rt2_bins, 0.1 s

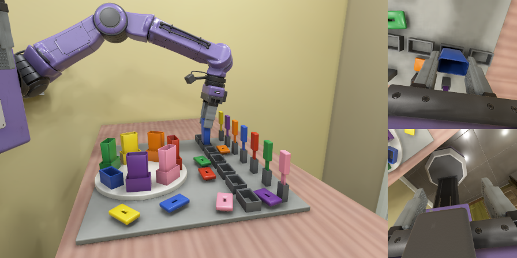R 335 -129 1177, 0 0 -100, 0 -100 0, 94. L 572 405 974, -19 -7 -98, -35 94 0, 45. Base. Camera 646 -385 1174, -14 95 -27, 99 14 -1

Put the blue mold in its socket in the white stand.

0 128 128 128 128 128 128 0 124 122 144 128 128 132 150 128 128 128
